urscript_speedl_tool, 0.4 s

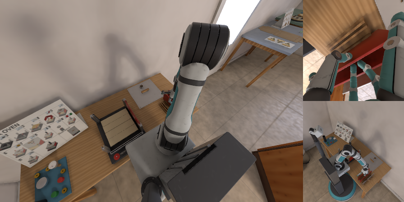R 188 723 486, 0 100 0, 84 0 55, 22, tips 0 -19 147, 113 -36 129, 11 16 146, -11 15 147, -110 -35 132. Base. Camera 845, 0 83 56, 100 0 0

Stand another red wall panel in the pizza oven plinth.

speedl(in_tool([-0.002, 0.001, 0.019, 0.00, 0.00, 0.00]), a=5)
rq_move(255)
set_thumb([0.000, 0.018, 0.000])
set_index([0.000, 0.000, 0.000])
set_middle([-0.008, -0.011, 0.001])
set_ring([0.011, -0.013, 0.001])
set_little([0.000, 0.000, 0.000])
set_base([0.000, 0.000, 0.000])
